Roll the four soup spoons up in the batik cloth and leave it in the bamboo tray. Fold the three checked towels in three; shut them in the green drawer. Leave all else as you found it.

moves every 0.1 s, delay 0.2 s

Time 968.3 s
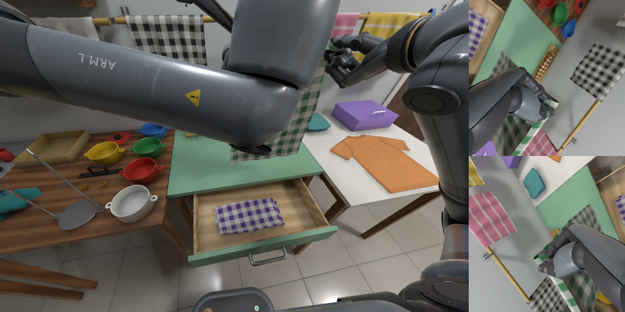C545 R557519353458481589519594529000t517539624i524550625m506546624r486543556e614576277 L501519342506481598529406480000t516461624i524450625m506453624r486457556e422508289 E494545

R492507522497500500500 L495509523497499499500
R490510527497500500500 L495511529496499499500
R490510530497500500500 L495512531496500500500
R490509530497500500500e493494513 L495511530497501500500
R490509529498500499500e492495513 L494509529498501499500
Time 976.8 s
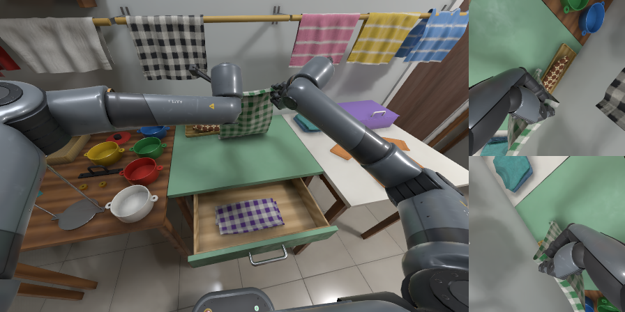C545 R542563404458506591524597504000t517539624i524550625m506545623r486543556e601574294 L489563393506506600524403505000t516461624i524450625m506453624r486457556e422532300 E494545

hold
R501502494 L501503495
R503505489499500500500 L502506489499500500500
R504508483 L503509482
R504512478499500500500 L504511478499500499500
R504513477498500499500 L504514477498500499500
R504514478e510508484 L504515478498500500500
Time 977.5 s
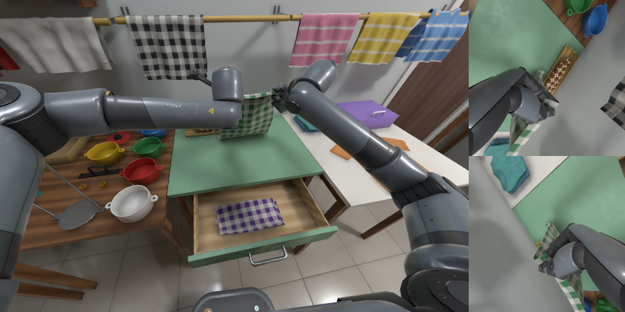C545 R543565399458507590524597503000t517539624i524550625m506545623r486543556e604575291 L490565389506507600524403506000t516461624i524450625m506453624r486457556e420533299 E494545

R504516479498500500500 L504516479498500500500
R504517479498500500500 L504517480
R504517480498500499500 L504518481498500500500
R504518482498500499500 L503519481497500500500e499503500
R504519483497500500500 L503520482497500499500
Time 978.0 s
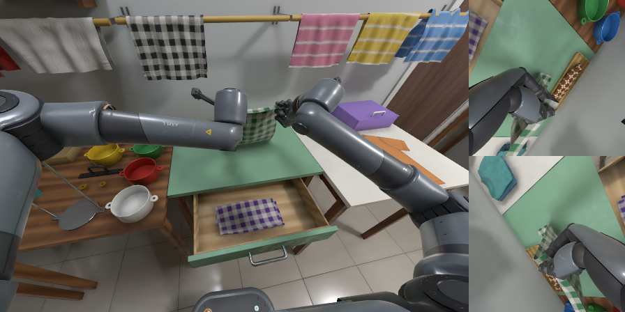C545 R545573387458510590525597500000t517539624i524550625m506545623r486543556e610579282 L492574377506510599523403508000t516461624i524450625m506453624r486457556e418535299 E494545

R503520483497500500500 L503520483
R502521483498500500500 L504520484498500500500
R503521484498500500500 L503521484497500500500
R504521484498500499500 L503522484497500499500
R503521484497500499500 L503522484498500499500
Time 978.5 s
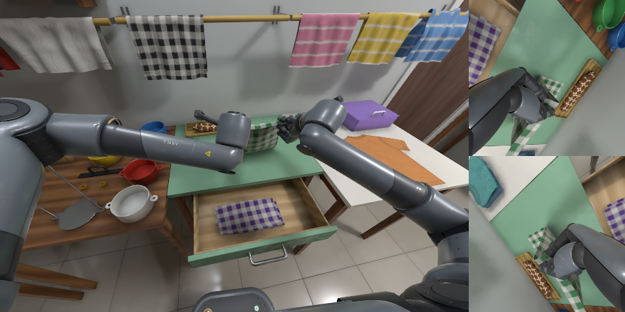C545 R547584377458514590525597496000t517539624i524550625m506545623r486543556e615581273 L494585367506514599522403512000t516461624i524450625m506453624r486457556e418538299 E494545

R503521485 L503521485498500500500
R503521485498500500500e503507484 L503522485497500500500
R503521485497500500500 L503522484
R502521484497500499500 L503521484498500499500
R503521484498500499500 L503521484497500499500
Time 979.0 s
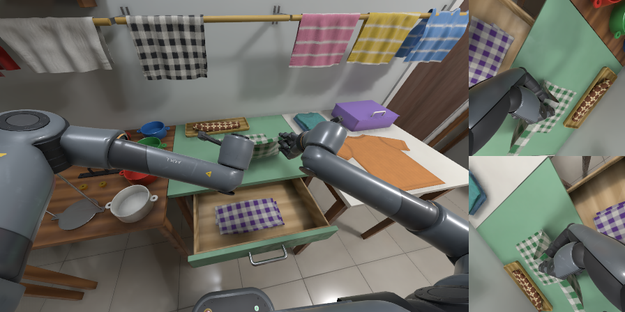C545 R549596369458518589526596492000t517539624i524550625m506545623r486543556e618584264 L495597358506519598522404517000t516461624i524450625m506454624r486457556e418544300 E494545

R503520484498500500500 L503521484
R503520483497500500500 L503521483498500500500
R503520483497500499500 L503520483497500500500
R503520483497500499500 L504520483497500499500
R503520483e501504483 L503521483497500499500
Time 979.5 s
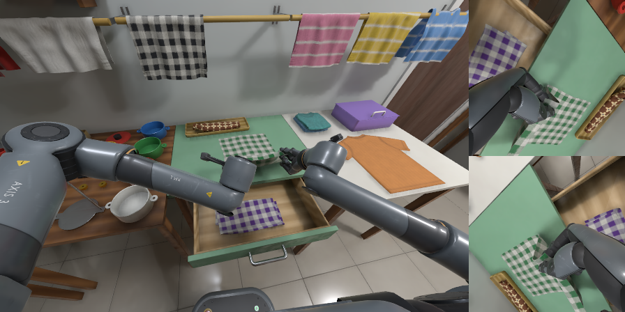C545 R550608360459523588527596488000t517539624i524550625m506545623r486543556e620585256 L497609349506523597521404521000t516461624i524450625m506454624r486457556e419550301 E494545

R503520484498500500500 L503520483497500500500
R503520484497500500500 L503520483497500500500
R503521484497500499500 L503521484497500499500
R503521484497500499500 L503521484497500499500
R502519486496500499500 L503520485496500499500
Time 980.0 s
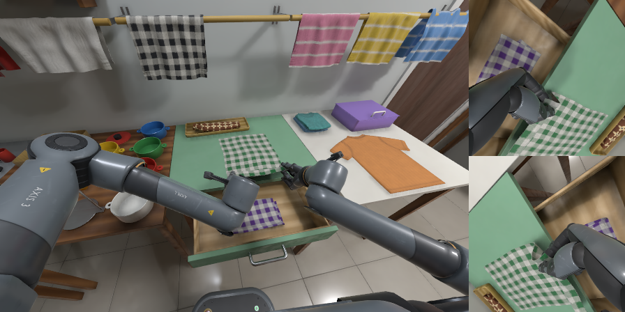C545 R552619351459527587528595483000t517539624i524550625m506545623r486543556e621586247 L499620340506528596520406526000t516461624i524450625m506454624r486457556e422556302 E494545

R502517488496500499500 L502517488496500499500
R502514491496500500500e499503494 L502513492497500500500
R501509494e499502495 L501509494498500500500
R501504497499500500500e499501498 L500505497
hold
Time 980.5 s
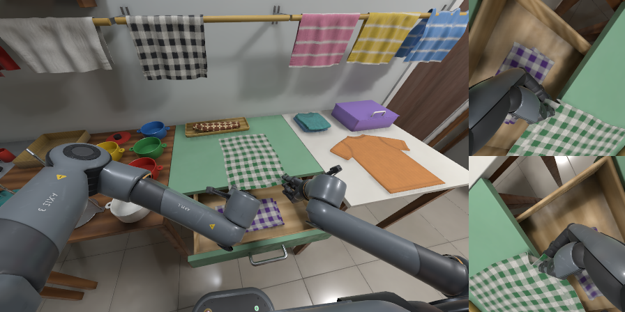C545 R553629344459534585529593477000t517539624i524550625m506545623r486543556e621586242 L500630333507533594519407532000t516461624i524450625m506454624r486457556e424562301 E494545

L500500500
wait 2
R500501500t503525489i499487494m500492495r500500501 L500501500t503475489i499513494m500509494r500500501
R500502499t502517494i499493497m500498498r500499505 L500502499t502484494i499507497m500503497r500501504
R500502499t500501498i501506500m500510501 L500502499t501499499i501495500m500491500r500503507
R500502499t500490500i501514501m500518502r500498507 L500502499t500510500i501486500m500483501r500501506
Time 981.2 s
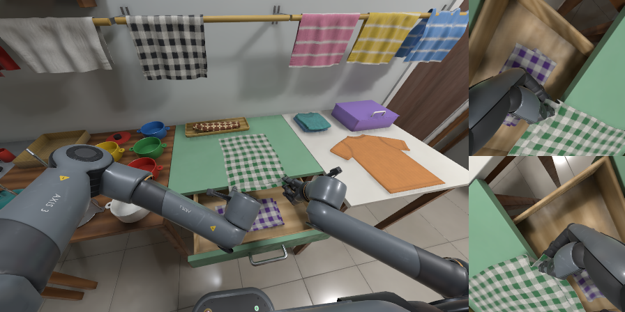C545 R554630343459534584529593476000t517539624i524550625m506545623r486543556e621586241 L501631332507534594518407532000t516461624i524450625m506454624r486457556e424563301 E494545

Rt499486499i501514499m500521501r500498507 Lt500514500i502483501m500480501r500500506
Rt500488500i501512499m500514500r500499505 Li501487499m500487500r500500504
Rt500496500i500505499m500504500 Lt500505500i500496499m500496500
Ri500501500 Lt500501500i500501499
Lt500499500
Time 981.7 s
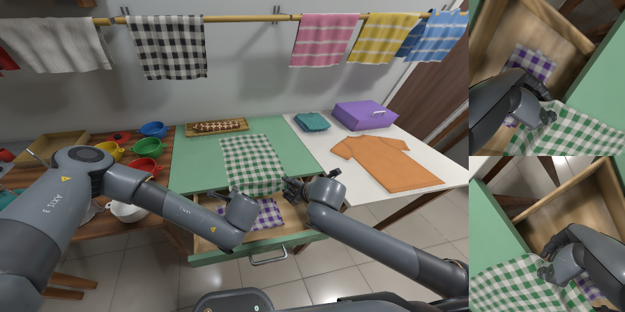C545 R554631342459534584529593476022t517528623i525566624m506567624r487540566e621586241 L501632332507534594518407533023t517472624i525433625m506433624r487459566e424563301 E494545

Lm500501500
hold
hold
Rt500499500 Lt500501500i500499500m500499500
R503500500 L497500499
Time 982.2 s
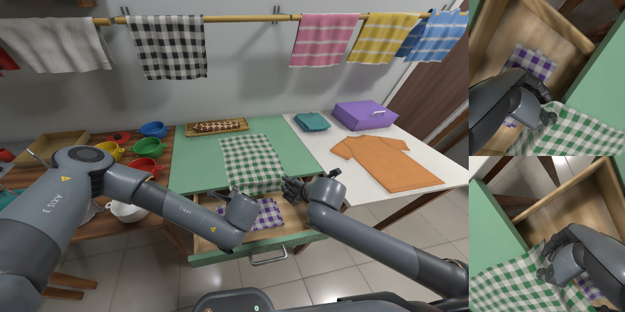C545 R554631342459534584529593476023t517527624i525567624m506567624r487540567e621586241 L501632332507534594518407533023t517473624i525434624m506434624r487460567e424563301 E494545

R506501500t500498500i500502500m500502500 L494501497t500502500i500498500m500498500
R509501500 L491501496
R512502499t500497500i500503500m500503500 L488501495t500503500i500497500m500498500
R513502500t500498500 L487502495t500502500m500498500
R513502500t500497500i500502500m500503500 L487502495t500503500i500498500m500497500
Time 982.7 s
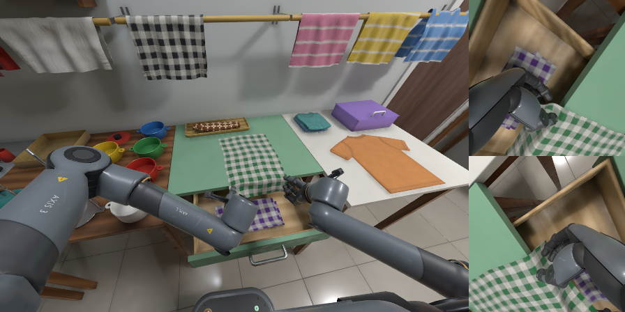C545 R556632342459534584529593476026t517526624i525568624m506568624r487540567e622584240 L498632331507534594518407533026t517474624i525432624m506432624r487460567e422563301 E494545

R513501500i500502500 L488501495i500498500
R513502500t500498500 L488502496t500502500m500498500
R510501500 L491502497
R507501500 L494501498
hold
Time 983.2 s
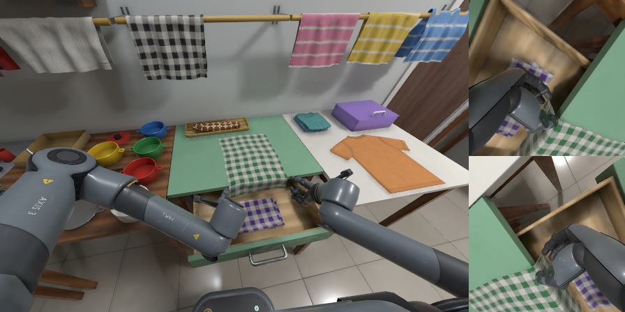C545 R563632342459534584529593476033t517522624i526571624m506571624r487540567e624579236 L491633328507534594518407533033t517478624i526429624m506428624r487460567e416562298 E494545

L499500499
hold
hold
hold
hold
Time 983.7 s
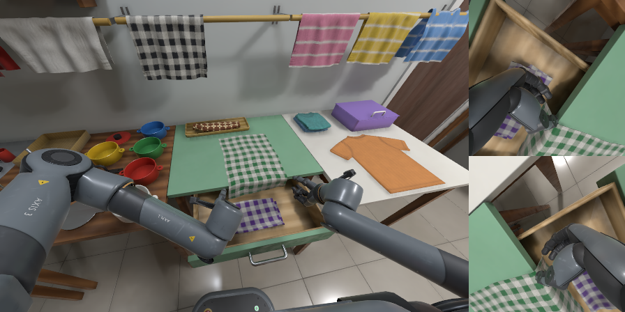C545 R565633342459534584529593476033t517522624i526571624m506572624r487540567e624578236 L490633328507534594518407533034t517478624i526428624m506428624r487460567e414562298 E494545

hold
hold
hold
hold
hold
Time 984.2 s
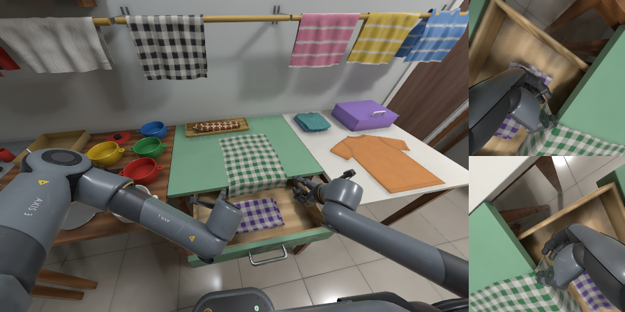C545 R565633342459534584529593476033t517522624i526571624m506572624r487540567e625578236 L490633328507534594518407533034t517478624i526428624m506428624r487460567e414562298 E494545

hold
hold
hold
hold
hold
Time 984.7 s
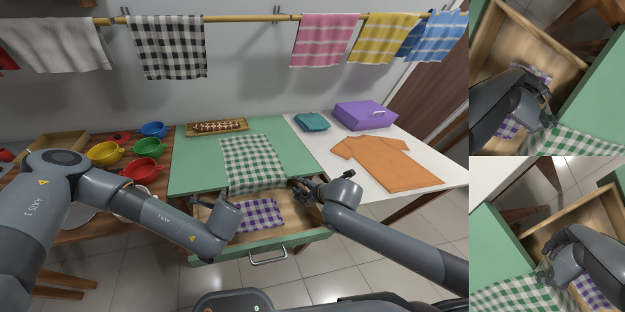C545 R565633342459534584529593476033t517522624i526571624m506572624r487540567e625578236 L490633328507534594518407533034t517478624i526428624m506428624r487460567e414562298 E494545

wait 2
R501498501499503501500 L499497502500497498500
R501495503499507504500 L499494503501494495500
R501492504498511507500 L499492505501491493500
R502491505498513508500e495513500 L498490506502489491500
R502490506498514509500e494514501 L498488507503487490500
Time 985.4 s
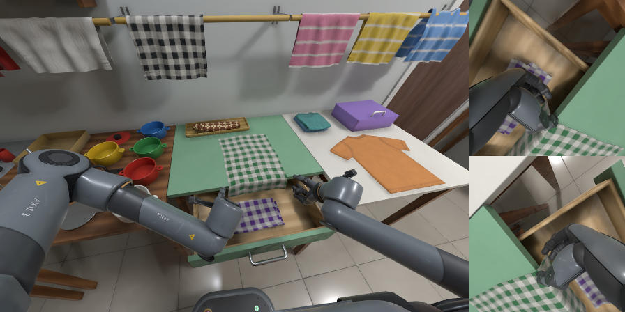C545 R565631343464534587523594473033t517522624i526571624m506572624r487540567e624579236 L489632329503533594512406533034t517478624i526428624m506428624r487460567e414562297 E494545

R502490506497514510500e494513502 L498488506502487490500
R502490506497514510500 L498489506502487490500
R502491505497515509500 L498490506502487490500
R502491505497515509500 L498490506502487490500
R502491505497514509500 L498490505502487490500
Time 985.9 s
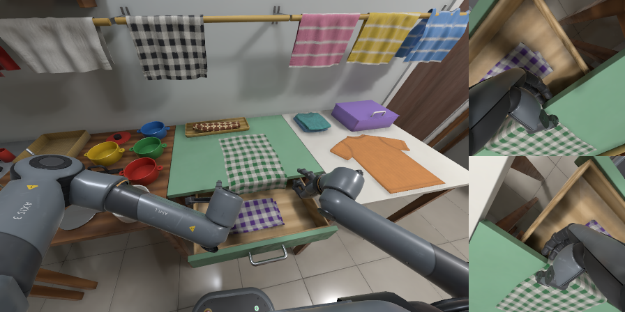C545 R567626347482533593498594466033t517522624i526571624m506572624r487540567e621586236 L488626332485531594487405529034t517478624i526428624m506428624r487460567e411564296 E494545

R502491505498514509500 L499490505502487490500e499501499
R501492504498515509500 L499491505502487490500
R501492504497515509500 L499492505502486490500
R501493504497514509500e491514506 L499492504501486490500
R501493504498514510500 L500492504501487490500
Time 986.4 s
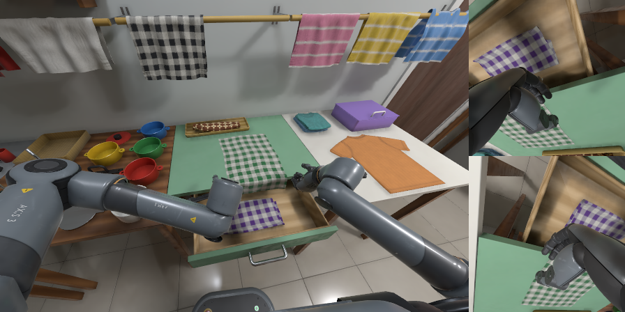C545 R568622349502536593473590466033t517522624i526571624m506572624r487540567e618592240 L486621335468532589463409520034t517478624i526428624m506428624r487460567e410566295 E494545

R501493503498515510500 L500493504502487489500
R500493503497515509500 L500493504502487489500
R500494503497514509500 L500493504501487490500
R499495504498514509500 L500494504501487490500
R499495503498514509500 L500495504502486489500
